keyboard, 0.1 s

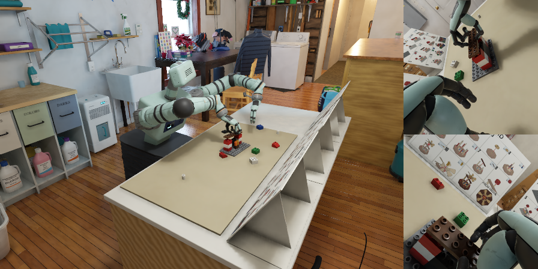R 159 573 1249, 11 99 0, 76 -9 -65, 17, tips 14 19 91, 14 58 92, 5 38 54. L 293 558 1424, -1 100 0, 23 0 97, 48, tips 12 -9 104, 20 -69 105, 6 -69 105. Base. Camera 1459, -1 41 91, 100 2 0

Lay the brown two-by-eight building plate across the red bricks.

R> a1 r1 s1 x15 L> a1 s1
